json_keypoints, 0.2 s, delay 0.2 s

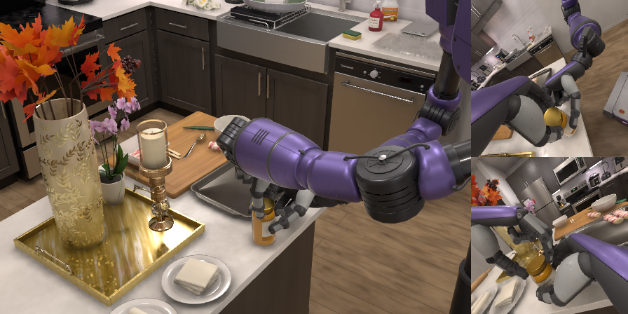R 658 -198 79, 81 44 -38, 48 -88 1, 65, tips 26 29 218, 42 121 219, 11 120 218, -17 75 98, -38 74 89. L 666 -191 143, 0 0 -100, 43 90 0, 58, tips 32 -38 218, 41 -124 219, 10 -122 218, -17 -75 98, -39 -73 89. Camera 925 1186 1149, -11 -85 -52, -99 14 -1
{"right": {"points": [561.0, -250.6, 125.5, 637.9, -160.5, 78.7, 678.9, -235.1, 80.0], "thumb": [26.3, 29.3, 217.9], "index": [41.6, 121.0, 219.4], "middle": [10.8, 120.3, 218.1], "ring": [-17.2, 75.0, 97.9], "little": [-38.5, 73.7, 89.2]}, "left": {"points": [665.9, -190.3, 262.6, 682.7, -155.4, 142.4, 648.6, -225.9, 142.7], "thumb": [32.5, -38.2, 217.6], "index": [41.3, -123.7, 218.8], "middle": [10.4, -121.8, 218.4], "ring": [-17.4, -75.1, 97.8], "little": [-38.6, -72.9, 88.9]}}

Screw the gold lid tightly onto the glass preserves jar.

{"right": {"points": [562.2, -252.1, 125.8, 641.6, -167.6, 79.2, 675.8, -227.8, 80.0], "thumb": [28.2, 58.0, 213.2], "index": [40.4, 109.6, 217.1], "middle": [10.7, 110.4, 215.5], "ring": [-17.4, 75.4, 97.3], "little": [-37.7, 73.7, 89.4]}, "left": {"points": [664.9, -191.2, 260.6, 682.1, -164.2, 140.7, 647.2, -217.3, 140.6], "thumb": [24.2, -62.4, 212.6], "index": [40.0, -111.5, 216.5], "middle": [11.0, -112.8, 216.2], "ring": [-18.0, -75.0, 98.0], "little": [-37.8, -72.9, 88.9]}}
